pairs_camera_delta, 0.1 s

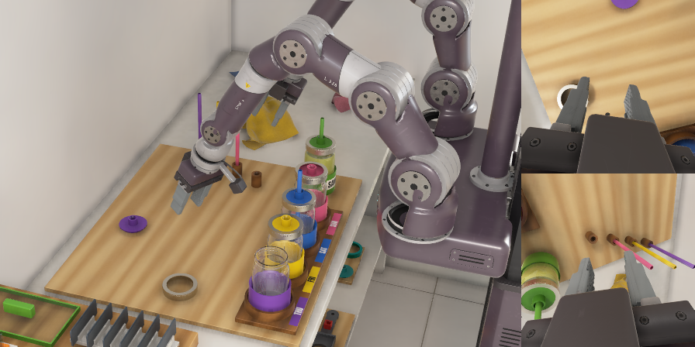R 14 -139 2039, -38 70 60, -88 -48 1, 40. L -156 61 1847, -35 68 64, 68 -28 67, 46. Base. Camera 1211, 2 -85 -53

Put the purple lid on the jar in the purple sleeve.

R: position x=-14 y=-8 z=+15 rotation rx=+2.6 ry=-2.9 rz=-4.1 | L: position x=-20 y=-4 z=+19 rotation rx=+1.9 ry=-2.1 rz=+0.7 grip=-1 | base forward=+0 left=+0 turn_left=+0.0
